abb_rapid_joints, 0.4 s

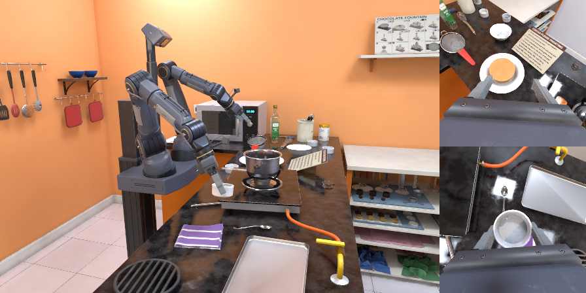R joints 47 18 17 93 -12 35 -50, 492 -486 1021, 46 -3 -89, 31 -93 19, 73. L joints -113 33 -102 123 -33 42 71, 397 227 1147, 54 47 -71, 65 -76 0, 88. Torso joints 546. Base. Camera 817 -1493 1430, -30 92 -24, 95 31 -1
T_ROB_R: MoveAbsJ [47.3,18.2,17.3,93.4,-12.3,34.9,-50.3], vmax, fine, tool0;
T_ROB_R: g_MoveTo 73.1;
T_ROB_L: MoveAbsJ [-113.2,33.5,-102.0,123.3,-32.6,42.2,71.3], vmax, fine, tool0;
T_ROB_L: g_MoveTo 88.0;
Set_torso [545.9];
Set_base [0.0,0.0,0.0];

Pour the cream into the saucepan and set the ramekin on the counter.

T_ROB_R: MoveAbsJ [51.8,29.5,13.9,79.9,-7.9,34.0,-47.3], vmax, fine, tool0;
T_ROB_R: g_MoveTo 67.4;
T_ROB_L: MoveAbsJ [-113.1,33.5,-102.0,123.3,-32.6,42.2,71.4], vmax, fine, tool0;
